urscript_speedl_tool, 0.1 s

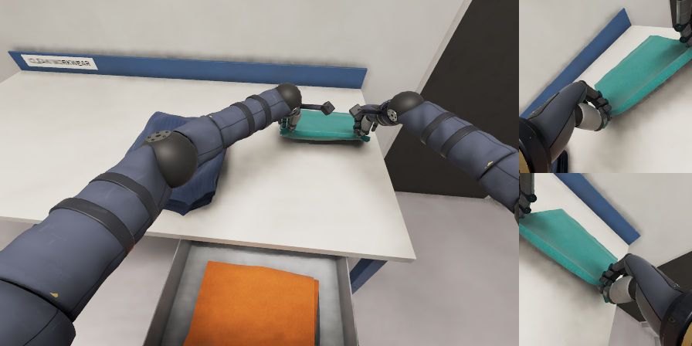R 318 490 599, 0 99 13, 1 -13 99, 0, tips 17 43 123, 21 59 126, 4 56 125, -12 52 122, -28 54 109. L 106 488 624, 3 99 13, -23 13 -97, 0, tips 15 -43 123, 20 -58 125, 4 -56 125, -12 -51 122, -27 -53 110. Base. Head 6 49. Camera 1358, 0 75 66, 100 0 0

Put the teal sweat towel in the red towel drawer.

speedl(in_tool([0.001, -0.004, -0.005, 0.00, 0.00, 0.00]), a=5) # right
rq_move(255) # right
set_thumb([0.000, 0.000, 0.000]) # right
set_index([-0.003, -0.013, -0.004]) # right
set_middle([-0.002, -0.010, 0.000]) # right
set_ring([0.000, 0.000, 0.000]) # right
set_little([0.000, 0.000, 0.000]) # right
speedl(in_tool([0.002, 0.002, -0.005, 0.00, 0.00, 0.00]), a=5) # left
rq_move(255) # left
set_thumb([0.000, 0.000, 0.000]) # left
set_index([0.000, 0.000, 0.000]) # left
set_middle([0.000, 0.000, 0.000]) # left
set_ring([0.000, 0.000, 0.000]) # left
set_little([0.000, 0.000, 0.000]) # left
set_base([0.000, 0.000, 0.00])
set_head([0.00, 0.00])
